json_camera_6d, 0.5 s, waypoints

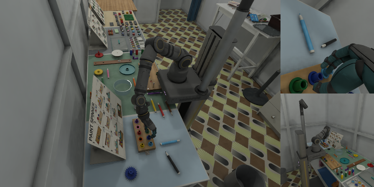R 51 228 862, -11 75 65, 69 53 -49, 28, tips 13 19 105, 20 60 106, 5 60 105. Base. Camera 858, 5 -67 -74
{"arm": {"position": [0.051, 0.228, 0.862], "rotation": [0.719, -0.393, 0.573, 0.686, 0.534, -0.494], "gripper": 0.028, "thumb": [0.013, 0.019, 0.105], "index": [0.020, 0.060, 0.106], "middle": [0.005, 0.060, 0.105]}, "base": [0.000, 0.000, 0.000]}

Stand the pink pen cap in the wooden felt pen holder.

{"arm": {"position": [0.034, 0.051, 0.957], "rotation": [0.861, -0.277, 0.426, 0.497, 0.632, -0.595], "gripper": 0.028, "thumb": [0.012, 0.019, 0.105], "index": [0.020, 0.061, 0.106], "middle": [0.005, 0.061, 0.105]}, "base": [0.000, 0.000, 0.000]}
